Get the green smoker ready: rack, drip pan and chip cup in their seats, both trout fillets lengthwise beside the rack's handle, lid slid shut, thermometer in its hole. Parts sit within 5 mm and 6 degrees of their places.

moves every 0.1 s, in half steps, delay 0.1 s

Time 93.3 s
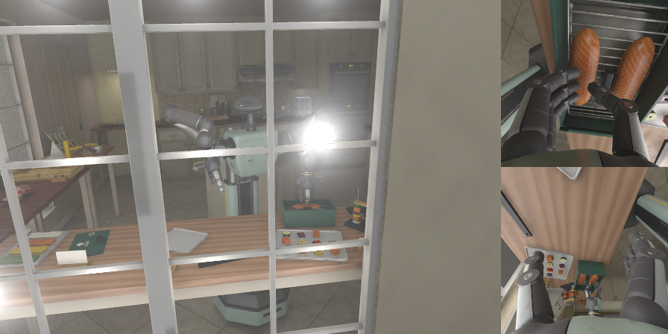C516 R456633636523597507474500597126t500425645i523574647m500574647r477574647e391551694 L567670672500600505503505400012t500514643i523485646m500485646r477485646e601565729

L515442472496504500500t500502501
L515456474497504499500
L510470482
L506484491
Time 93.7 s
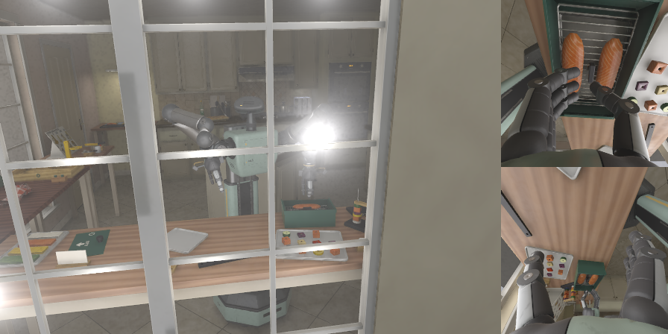C516 R456633636523597506474500597126t500425645i523574647m500574647r477574647e391551694 L569658666500600500500500400016t500518645i523484647m500484646r477484646e599560732

hold
L502498503
hold
hold
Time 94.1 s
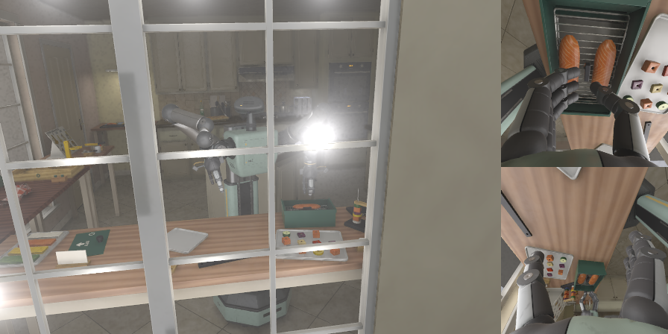C516 R456633636523597506474500597126t500425645i523574647m500574647r477574647e391551694 L570656665500600500500500400017t500518645i523484647m500484646r477484646e598560732

hold
L495502492500506500500t500504500i500496500m500496500r500496500
L490504476500512500500t500507500i500492500m500493500r500493500
L482508460500518500500t500510500i500489500m500490500r500490500
L475512445500524500500t500509500i500491500m500491500r500491500e450510454
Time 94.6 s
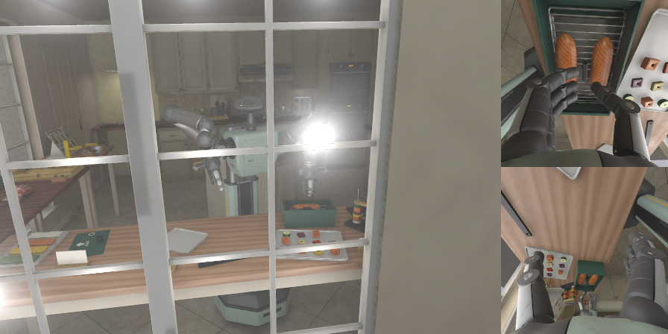C516 R456633636523597506474500597126t500425645i523574647m500574647r477574647e391551694 L569657662500600500496500400022t500520645i523482647m500481646r477481646e596560730

L469514432500530500500i500494500e437516445
L468512430498532501500e434520444
L470512434498530501500
L478510446498524501500
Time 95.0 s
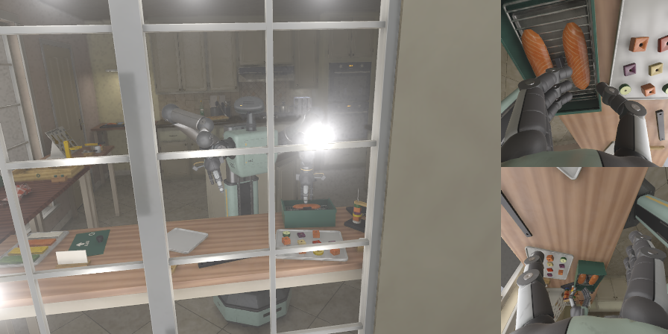C516 R456633636523597506474500597126t500425645i523574647m500574647r477574647e391551694 L562660648500600501474501403038t500529645i523473647m500473646r477473646e583563719

L482508460498518501500
L489506474497512499500
L495502489499508498500
L499498498500502500500
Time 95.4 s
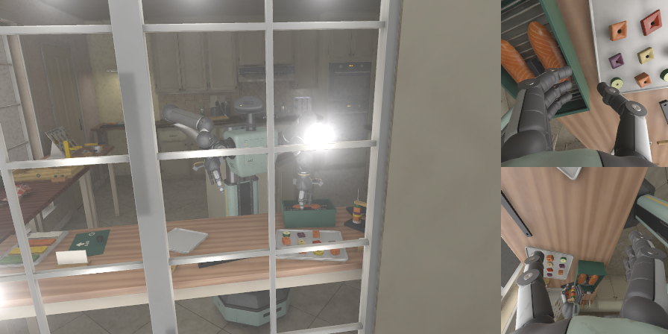C516 R456633636523597506474500597126t500425645i523574647m500574647r477574647e391551694 L558662637500600500460500408039t500529645i523472647m500472646r477472646e573567712

hold
hold
L500500504
B500496496
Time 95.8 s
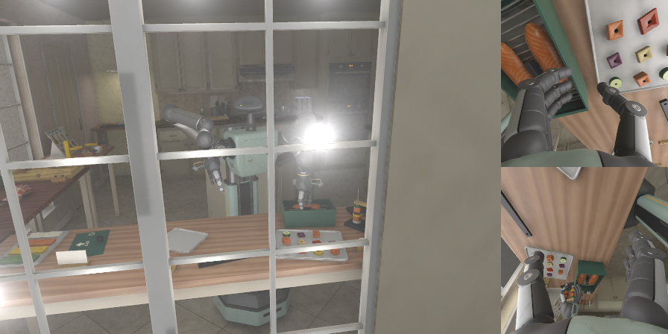C516 R456633636523597506474500597126t500425645i523574647m500574647r477574647e391551694 L557662637500600500460500409039t500529645i523472647m500472646r477472646e572567711

B501490490
B501482482
B501475474
B501469468
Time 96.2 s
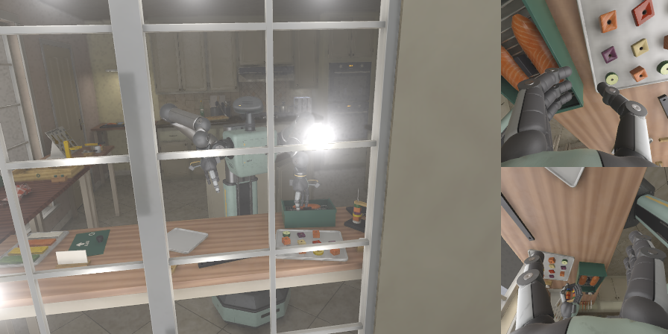C516 R449632635523597506477500597126t500425645i523574647m500574647r477574647e386551695 L551662633500600500457500410039t500529645i523472647m500472646r477472646e567568707

B502462461
B502457456
L499498503 B502452450
B501447445
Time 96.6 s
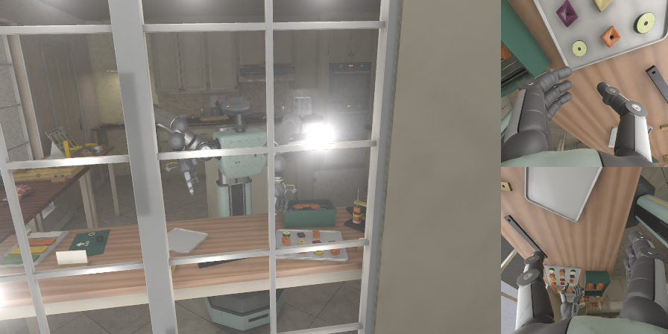C516 R419633632524597503489500599126t500425645i523574647m500574647r477574647e364551699 L520662619500600500447500415039t500529645i523472647m500472646r477472646e545567690

B501444442
B501441439
B501439436
B501437434
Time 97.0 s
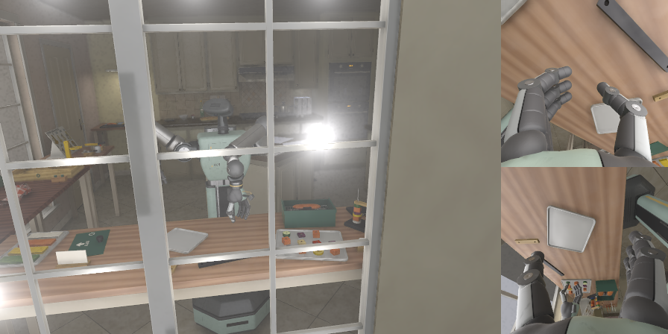C516 R374633635524597499506500600126t500425645i523574647m500574647r477574647e331551711 L470662604500600500433500426039t500529645i523472647m500472646r477472646e508567670

B501437435
B501437435
B500437435
B500441438
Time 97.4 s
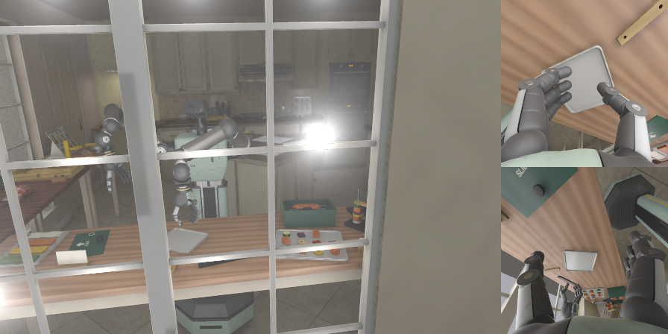C516 R324633649523597494527500596126t500425645i523574647m500574647r477574647e297551732 L412662598500600500419500441039t500529645i523472647m500472646r477472646e462567655

B501442439
B502445443
B502449447
B501455452
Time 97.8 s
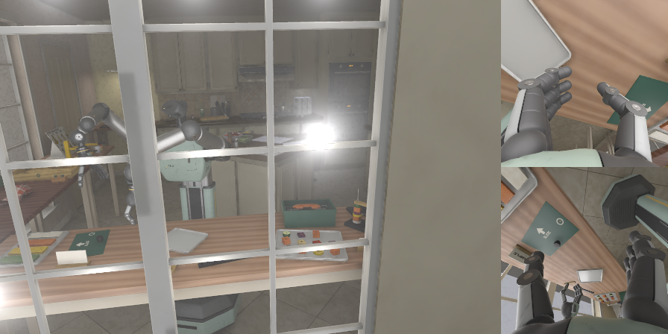C516 R281633670522597490544500590126t500425645i523574647m500574647r477574647e271551756 L359662604500600500410500457039t500529645i523472647m500472646r477472646e419567650

B501461459
B501466465
B501473472
B501480479
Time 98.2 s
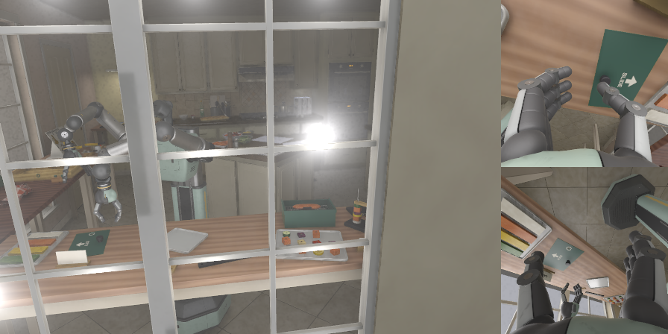C516 R254633689520597487555500583126t500425645i523574647m500574647r477574647e255551776 L322662613501600500405500469039t500529645i523472647m500472646r477472646e389567651

B501487487
B501494493
hold
hold
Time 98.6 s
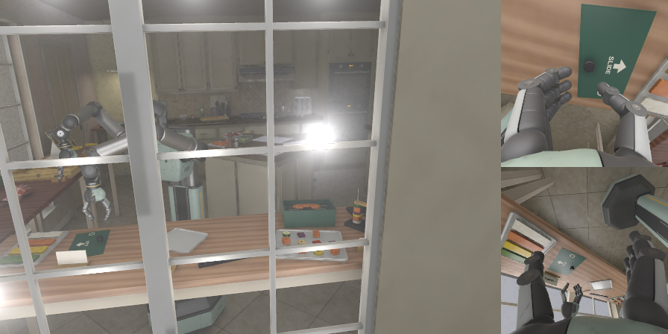C516 R245633696520597486559500581126t500425645i523574647m500574647r477574647e250550783 L310662618501600500403501474039t500529645i523472647m500472646r477472646e378567653

hold
hold
hold
hold
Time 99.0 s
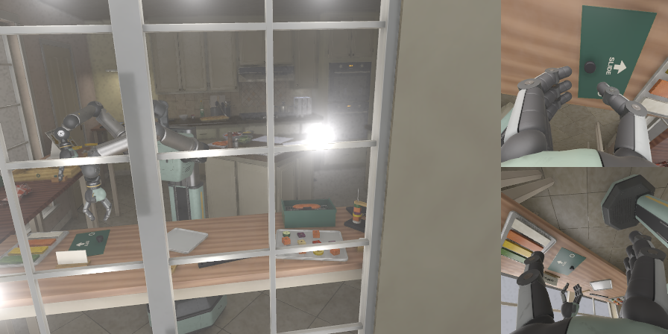C516 R246633696520597486559500581126t500425645i523574647m500574647r477574647e250551783 L311662618500600500403500474039t500529645i523472647m500472646r477472646e378567653

hold
hold
L501514502
L495532503
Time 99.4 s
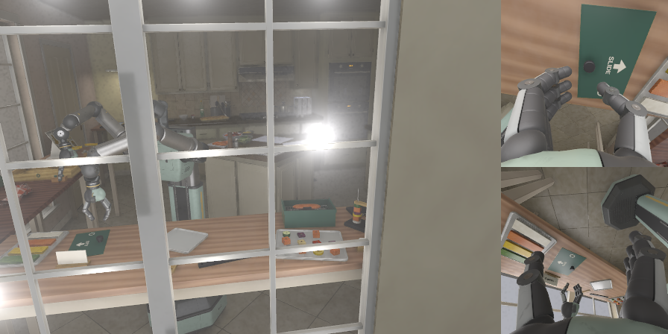C516 R246633696520597486559500581126t500425645i523574647m500574647r477574647e250551783 L310662618500600500403500474039t500529645i523472647m500472646r477472646e378567653

L489550502e480544487
L487562501e478556483
L487570501e477558486
L489570502e477564486
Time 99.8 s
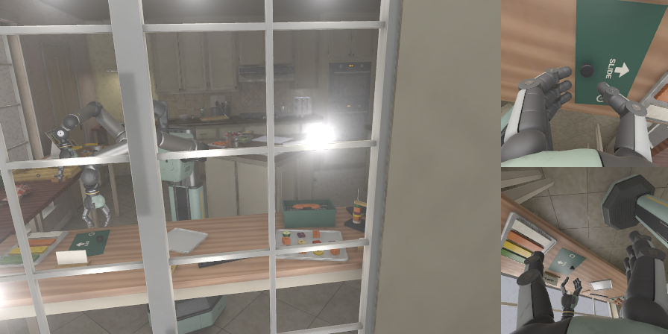C516 R246633696520597486559500581126t500425645i523574647m500574647r477574647e250551783 L308672618500600500403500474039t500529645i523472647m500472646r477472646e375575650

L495560503e485556488
L499554503e489548490
L501538502e493538493
L503526501e494530494
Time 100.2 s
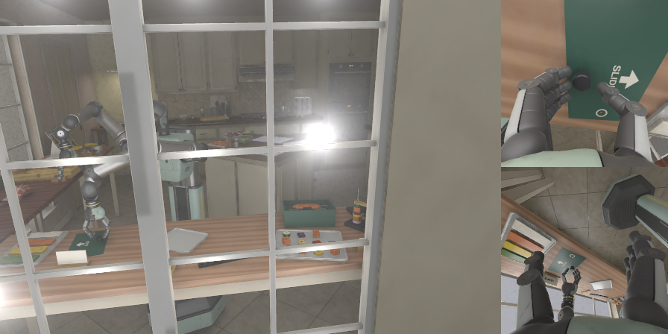C516 R246633696520597486559500581126t500425645i523574647m500574647r477574647e250551783 L306687618500600500403500474039t500529645i523472647m500472646r477472646e372587647

L503514501
L504502502
hold
hold
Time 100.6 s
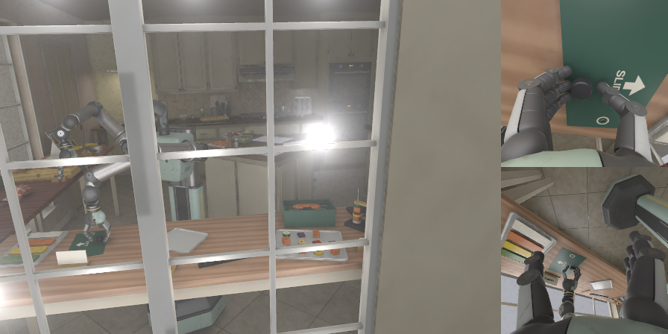C516 R246633696520597486559500581126t500425645i523574647m500574647r477574647e250550783 L306691618500600500403500474040t500529645i523472647m500472646r477472646e372591646

hold
L503498501
hold
L500498500
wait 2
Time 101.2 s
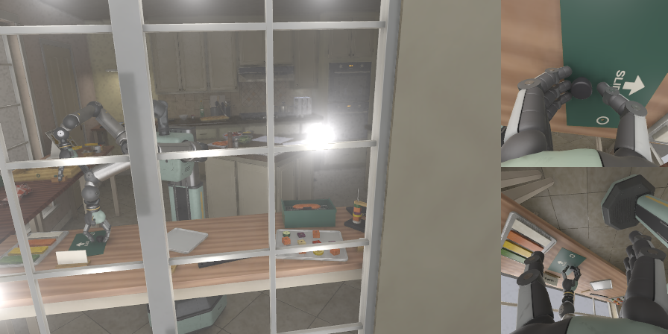C516 R246633696520597486559500581126t500425645i523574647m500574647r477574647e250550783 L305690618500600500404500474040t500529645i523472647m500472646r477472646e371590646

hold
Lt500496500i500504500m500499500r500503500
Lt500493500i500508500r500506500
Lt500490500i500511500r500510500
Lt500488500i500512500r500511500
Lt500490500i500506500r500511500
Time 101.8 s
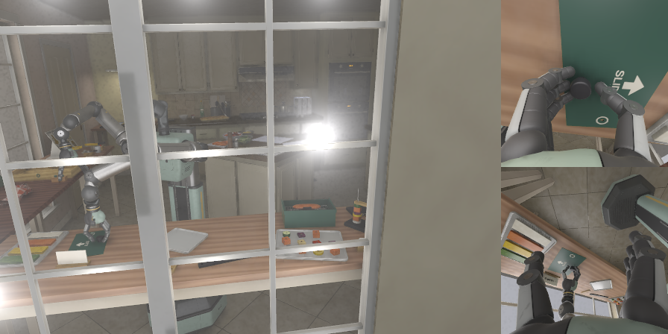C516 R246633696520597486559500581126t500425645i523574647m500574647r477574647e250550783 L305690618500600500404500474036t500524645i523479647m500471646r477477646e371591646

Lt500495500i500506500r500505500
Lt500500499r500504500
Lt500492497i500505498m500504499r500502499
Lt500485493i500507496m500509498r500505497
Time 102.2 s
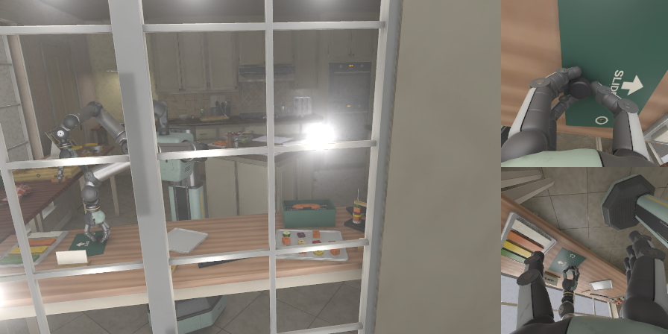C516 R246633696520597486559500581126t500425645i523574647m500574647r477574647e250550783 L305690618500600500404500474030t500518645i523486647m500470646r477486646e371591646

Lt500479490i500510495m500512497r500508496
Lt500481491i500508497m500513497
L504496502i500506498m500515497
Li500502500m500518496r500502500
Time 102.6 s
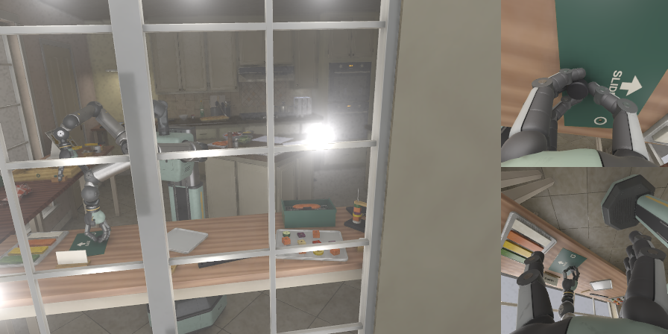C516 R246633696520597486559500581126t500425645i523574647m500574647r477574647e250550783 L305691618500600500404500474026t500512643i523494644m500469646r477492643e371591646

Li500500501m500519496r500502500
Lt500485493
hold
Lt500484493i500501500m500520496
L503494501r500501500
L504492502
Lm500522495r500502500
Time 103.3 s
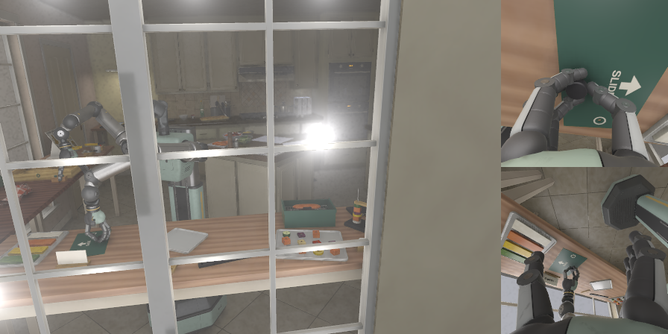C516 R246633696520597486559500581126t500425645i523574647m500574647r477574647e250550783 L305691618500600500404500474026t500511644i523495644m500468647r477495643e371591646

hold
hold
L503480501
L503464501
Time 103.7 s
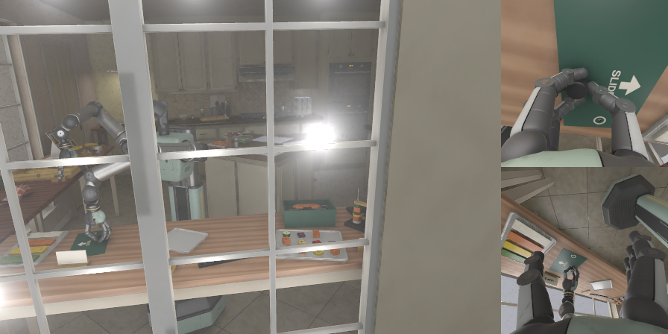C516 R246633696520597486559500581126t500425645i523574647m500574647r477574647e250550783 L305690618500600500404500474026t500511644i523495644m500468647r477497643e372590646

L507444503
L513430506
L532420510498496501500
L556424517499492503500i500499501m500519496
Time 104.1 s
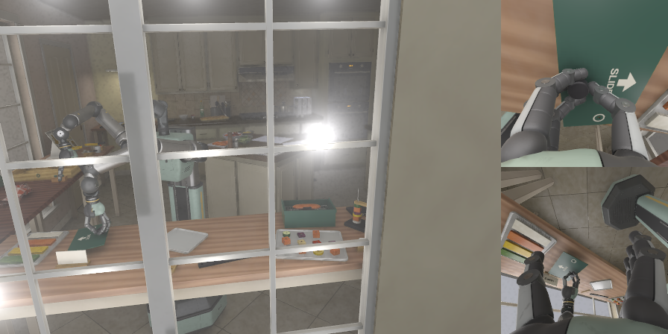C516 R246633696520597486559500581126t500425645i523574647m500574647r477574647e250550783 L307678618501600500404501473025t500513645i523496644m500470646r477497643e374584647

L576440523499488503500t500483492m500518496
L587458526499486503500t500484492r500499500
L590466526499486503500t500484493i500499501
L590466526499486503500t500485493m500515497
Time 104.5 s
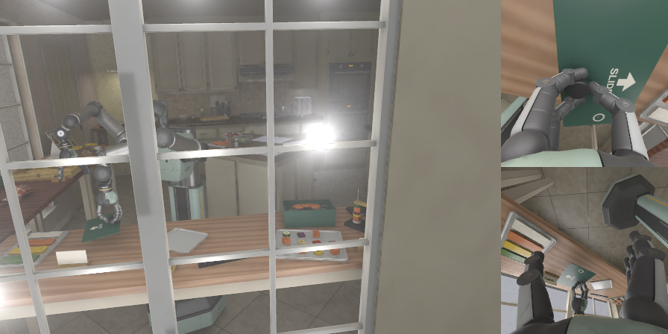C516 R246633696520597486559500581126t500425645i523574647m500574647r477574647e250551783 L324667623500600499407499464025t500513645i523495645m500470646r477497643e392573642

L591466528499486503500i500498501m500516497r500499501
R502498503 L588466527499486503500m500514497
L581470524499488503500t500486494r500499501
L573472523499490503500t500487494i500497501m500513498e576486509
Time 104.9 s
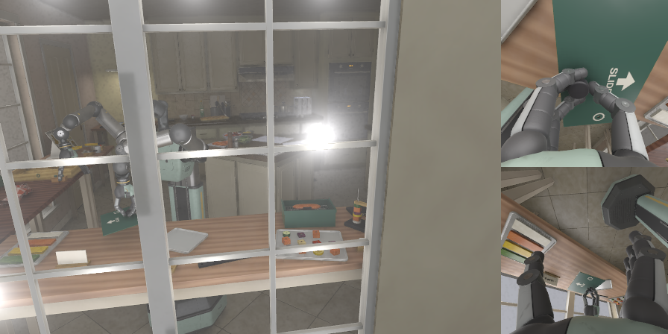C516 R246633696520597486559500581126t500425645i523574647m500574647r477574647e250551783 L343661628498600499411498455026t500513645i523495645m500470646r477496644e414569640

L556478517499492503500r500499500e557490509
L538484512500494500500t500488494e536494505
L520490506t500489495m500513498r500498501e515498502
L507494503m500512498e506500501
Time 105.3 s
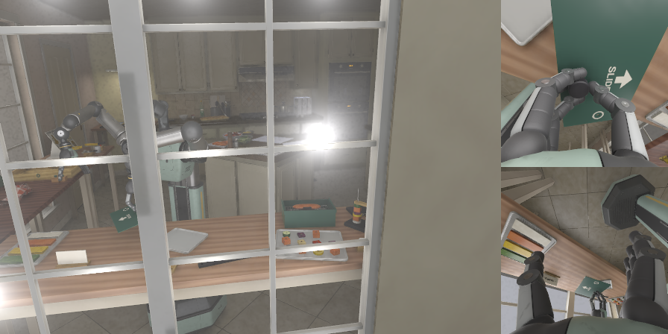C516 R246633696520597486559500581126t500425645i523574647m500574647r477574647e250551783 L354658631498600498414497450026t500513646i523494646m500470646r477495644e427567641

Li500498501e500500500
L501494502499500503500
hold
Lt500489495
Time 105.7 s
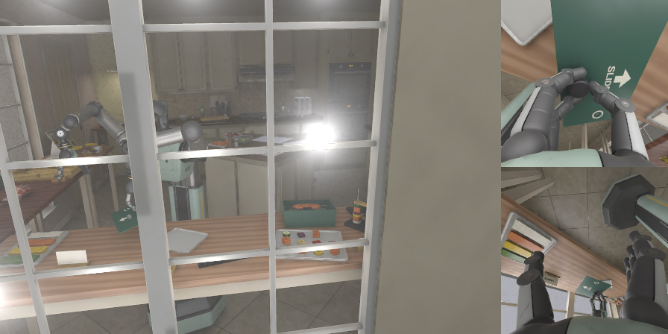C516 R246633696520597486559500581126t500425645i523574647m500574647r477574647e250551783 L354658631498600499414497450026t500513646i523493646m500470646r477494645e428567641

Lt500490495r500499500
hold
L501496502
hold
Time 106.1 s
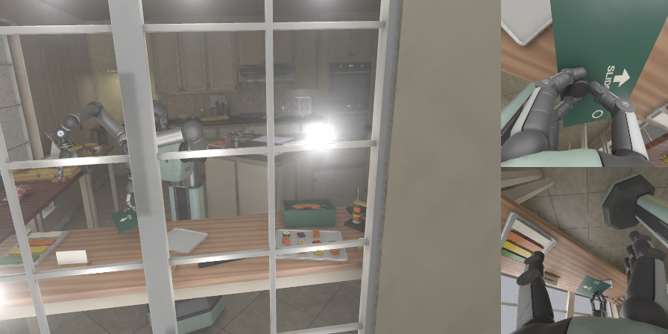C516 R246633696520597486559500581126t500425645i523574647m500574647r477574647e250551783 L354658631497600499414497450026t500514646i523493646m500470646r477494644e428567641

Lt500488495
hold
hold
B500502502
B498506508
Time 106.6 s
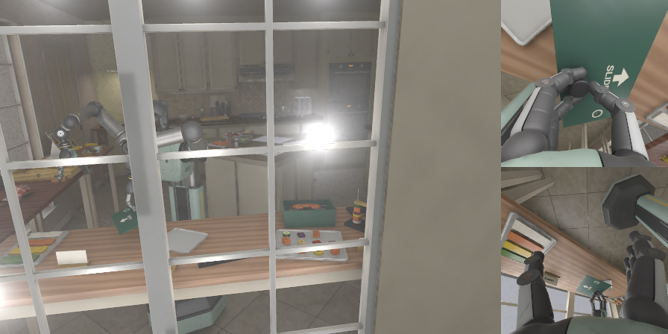C516 R246633696520597486559500581126t500425645i523574647m500574647r477574647e250551783 L354658631497600499414497450026t500514646i523493646m500470646r477494645e428567641

B496512517
B494519527
B492526536
Lt500489495 B490532543
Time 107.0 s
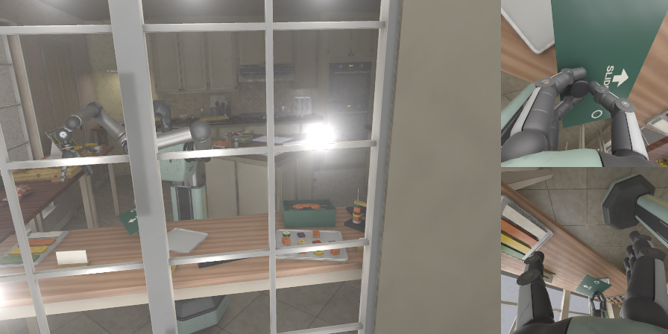C516 R256633688521597487554500584126t500425645i523574647m500574647r477574647e254551776 L368658630498600499417497444026t500514646i523493646m500470646r477494645e439567643

L504496502i500498500m500511498 B487537552
B486541557
B484546565
B482549568
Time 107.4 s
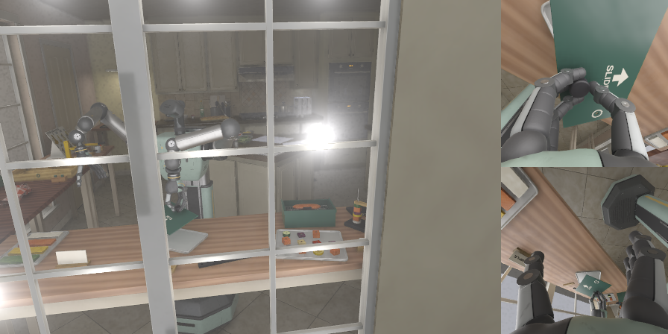C516 R287633669522597491539500592126t500425645i523574647m500574647r477574647e269551758 L406658630498600498427497431026t500514646i523493646m500470646r477494645e472567654

B481551573
Lt500488494m500512498 B480554576
Li500499500 B480555579
B479556579
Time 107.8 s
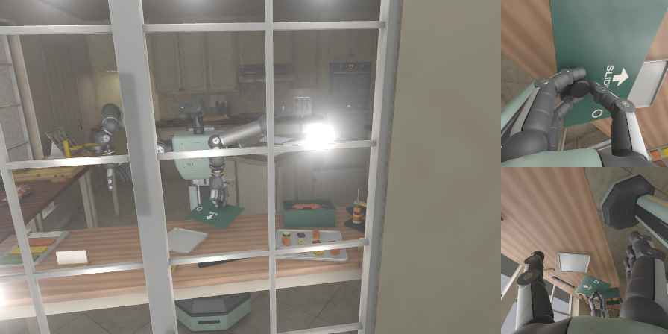C516 R333633652524597496517500598126t500425645i523574647m500574647r477574647e295551735 L459658642498600498445497417026t500514646i523493646m500470646r477494645e516567679

Li500499501 B479557581
B479556580
Lt500487494i500500501r500501500 B480553576
B481552573
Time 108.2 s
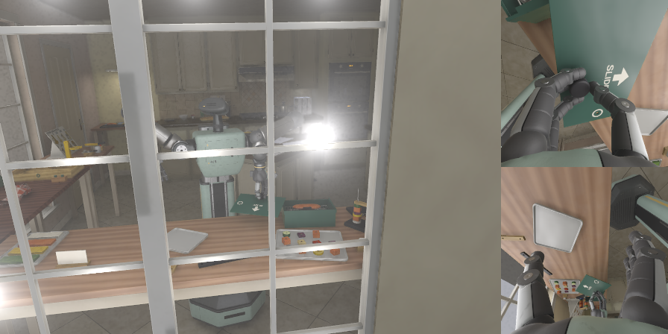C516 R386633646524597502493500600126t500425645i523574647m500574647r477574647e329551717 L510658667499600497467497406026t500514646i523493646m500470646r477494645e556567717

B483549569
Lt500488494i500498500 B484546565
Lm500511498r500499500 B485542560
Lt500489495 B487536552
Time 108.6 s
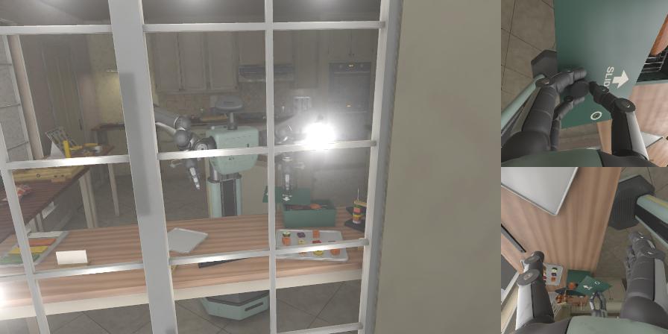C516 R431633652523597507472500596126t500425645i523574647m500574647r477574647e361551709 L548658698499600497487497401026t500513646i523493646m500470646r477494645e583567758

B490531544
Lt500488494i500501500m500512498r500501500 B492525535
Lt500487494m500513498 B494520527
B496513519
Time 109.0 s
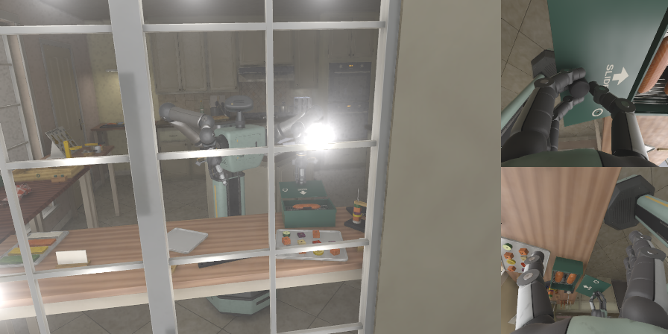C516 R457633660522597510460500592126t500425645i523574647m500574647r477574647e383551707 L568658720499600497500497400026t500513646i523492646m500470646r477494645e596567786

B498506509
hold
hold
Lt500488494i500499500m500512498r500499500
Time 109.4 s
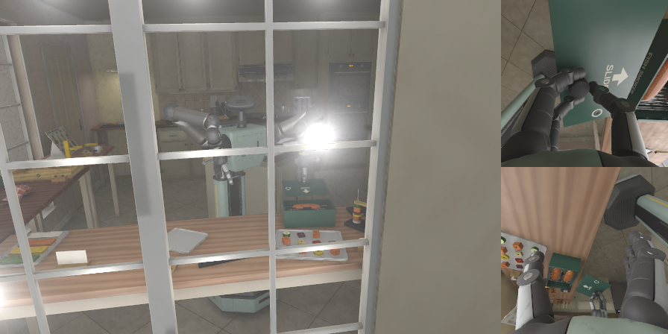C516 R462633662522597510458500591126t500425645i523574647m500574647r477574647e388551708 L571658725500600497502497400026t500513646i523493646m500470646r477495645e598567794

hold
L503494505497500499500
hold
hold
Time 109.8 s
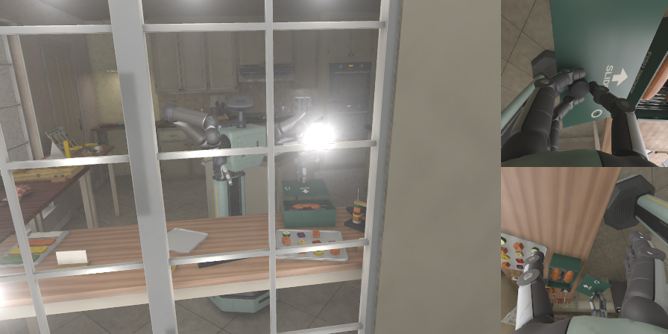C516 R461633661522597510458500591126t500425645i523574647m500574647r477574647e388551707 L571658724500600497502497400026t500513646i523492646m500470646r477494645e598567794

hold
hold
L496498500493500500500
L493504497486502500500
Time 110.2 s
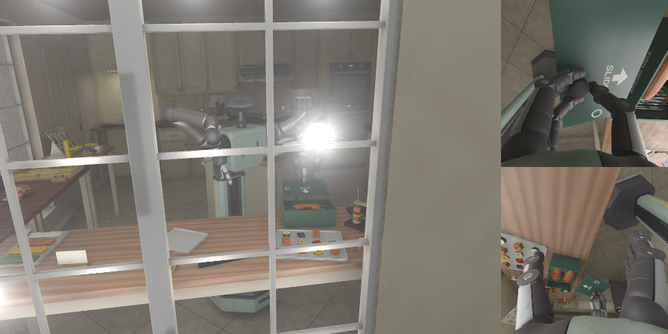C516 R461633661522597510458500591126t500425645i523574647m500574647r477574647e388551708 L570658724500600496502496400026t500513646i523492646m500470646r477494645e598567794

L490508495478502499500
L486510492474502500500
L487506491478502499500
L491502494483502499500
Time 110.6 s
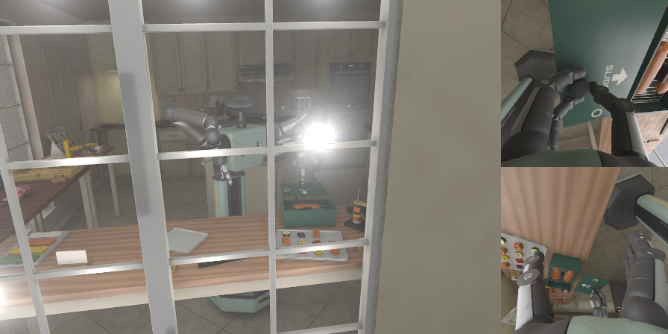C516 R462633661522597510458500591126t500425645i523574647m500574647r477574647e388551708 L568661722500598482501482402026t500513646i523492646m500470646r477494645e602570798

L494500499
L497496502496500500500
hold
L499494503
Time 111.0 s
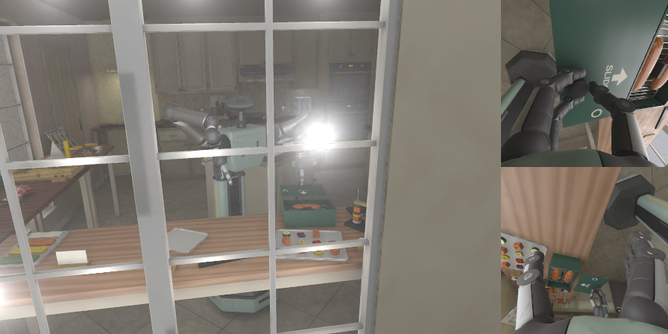C516 R461633661522597510458500591126t500425645i523574647m500574647r477574647e388551708 L567662721500597477500477403026t500513646i523492646m500470646r477494645e603572800

hold
L500494504497500499500t500487494i500501500r500501500
hold
L498494501
L500494488496500498500
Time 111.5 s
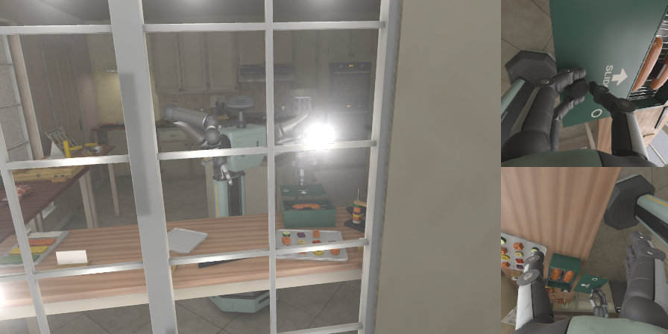C516 R461633661522597510458500591126t500425645i523574647m500574647r477574647e388551708 L567662721500597476500476403026t500513646i523493646m500470646r477494645e603572800

L500492474497500495500
L501492468496500493500t500488494i500499500r500499500
L500494474496500493500
L500498486
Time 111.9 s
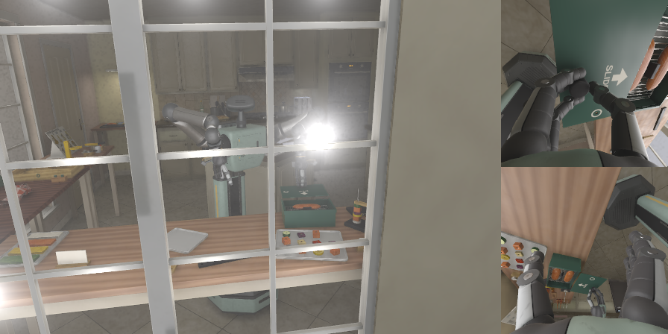C516 R462633661522597510458500591126t500425645i523574647m500574647r477574647e388551708 L567662716503597475499475403026t500513646i523493646m500470646r477494645e601571795

L500502496
L495500503
L492498505
L492498503
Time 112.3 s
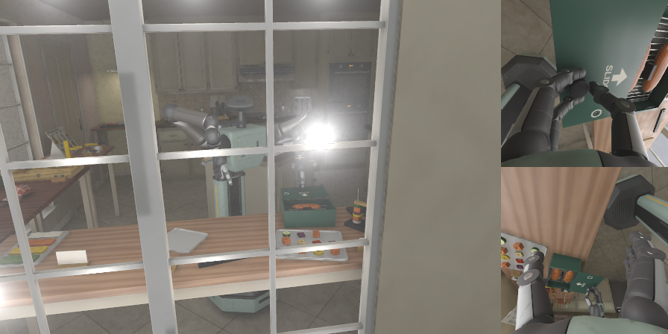C516 R461633661522597510458500591126t500425645i523574647m500574647r477574647e388551708 L567663713505597475499475403026t500513646i523492646m500470646r477494645e600572793

L494500501497500502500
L497498502498500504500
L500498504498500504500
L502500503498500504500
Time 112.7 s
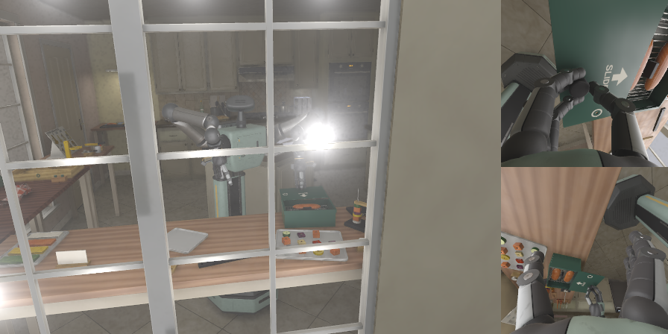C516 R461633661522597510458500591126t500425645i523574647m500574647r477574647e388551708 L566664713503597475499475403026t500513646i523492646m500470646r477494645e600572792

L502500503498500504500t500487494i500501500r500501500
L502500503498500504500
L503500505
L503500505
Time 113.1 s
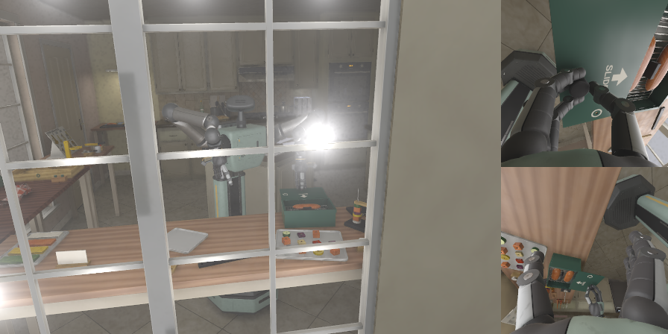C516 R461633661522597510458500591126t500425645i523574647m500574647r477574647e388551708 L566665713501597474500474403026t500513646i523493646m500470646r477494645e602574793

L502496503498502501500
hold
L499494503
Lt500488494i500499500m500511499r500499500
